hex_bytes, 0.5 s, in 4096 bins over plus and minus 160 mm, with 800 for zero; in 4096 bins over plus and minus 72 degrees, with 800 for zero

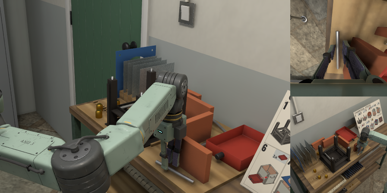R 91 558 836, 4 100 4, 69 -5 72, 22. Base. Camera 600, 1 39 92, 100 -4 0

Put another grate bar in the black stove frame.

80C7FF87B800800800FFF800800800
